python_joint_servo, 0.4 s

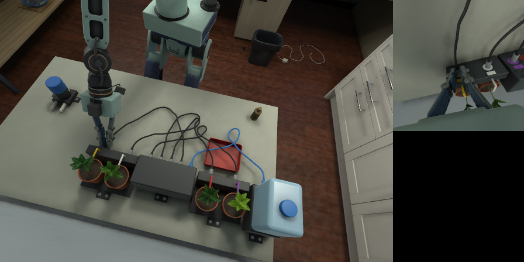R joints 4 39 5 109 -133 -3 122, 634 28 60, 49 9 -87, -18 98 0, 12. Torso joints 372. Base. Camera 790 371 703, -45 -10 -89, -37 93 8
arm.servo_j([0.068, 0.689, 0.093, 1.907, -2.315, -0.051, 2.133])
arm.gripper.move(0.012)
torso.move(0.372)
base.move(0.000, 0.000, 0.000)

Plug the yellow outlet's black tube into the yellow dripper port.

arm.servo_j([0.053, 0.688, 0.071, 1.904, -2.314, -0.071, 2.139])
arm.gripper.move(0.024)
